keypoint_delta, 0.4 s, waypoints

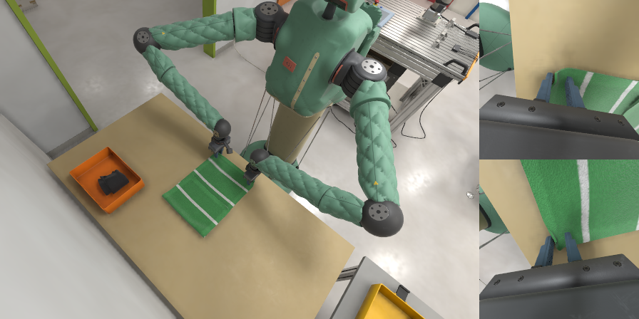R 3 1110 680, -4 100 -4, -68 -6 -73, 23. L 175 1110 531, -4 100 -4, -67 -6 -74, 26. Base. Camera 1924, 9 86 50, 99 -10 0

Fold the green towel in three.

R492501491488500488511502514 L493502491512502513486500485 B500500500
